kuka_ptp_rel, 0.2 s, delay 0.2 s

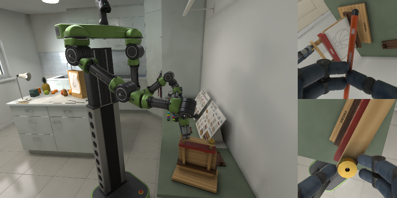R joints -17 53 36 47 -111 61, 650 58 1126, -6 20 -98, 78 -60 -18, 30, tips 0 -24 145, 12 23 147, -12 24 146. L joints 25 -8 137 0 -95 -99, 468 301 1193, 58 -43 -69, 10 88 -47, 0, tips 0 7 128, 12 -7 130, -12 -7 130. Torso joints 829. Base. Camera 1092 -660 1618, -67 67 -32, 72 70 -3

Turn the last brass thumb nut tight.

R: PTP_REL {A1 -0.04, A2 0.05, A3 -0.08, A4 0.00, A5 0.04, A6 0.02}
R: GRIP(30.8)
L: PTP_REL {A1 0.05, A2 0.02, A3 -0.06, A4 0.04, A5 0.02, A6 -0.03}
